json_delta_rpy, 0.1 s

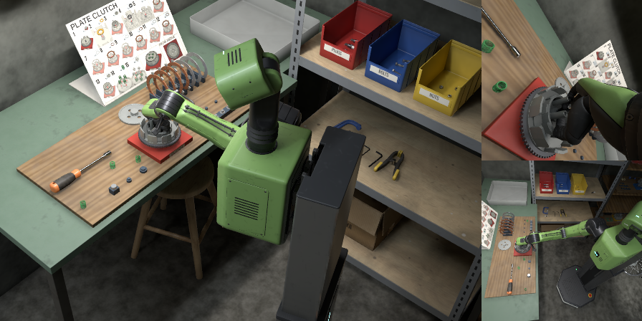R 513 -414 931, -9 -38 -92, 95 -31 4, 8, tips 18 31 107, 18 62 108, 6 45 65, -10 42 59. Base. Camera -255 1018 2317, 24 -69 -69, -93 -36 4

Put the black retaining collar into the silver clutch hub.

{"arm": {"grip": 0.00}}
